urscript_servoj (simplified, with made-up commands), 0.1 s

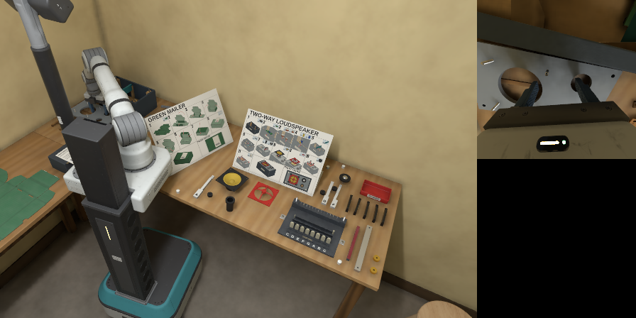R joints -50 69 65 0 46 44, 499 519 827, 0 -1 -100, 11 -99 1, 74. Torso joints 599. Base. Camera -832 -686 2012, 71 19 -68, 31 -95 5
servoj([-0.8700, 1.2012, 1.1319, -0.0068, 0.8113, 0.7594])
rq_move(82)
set_torso([0.599])
set_base([0.000, 0.000, 0.0000])

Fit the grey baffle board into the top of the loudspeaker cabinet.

servoj([-0.8699, 1.2064, 1.1281, -0.0068, 0.8095, 0.7594])
set_base([0.000, 0.000, -0.0001])
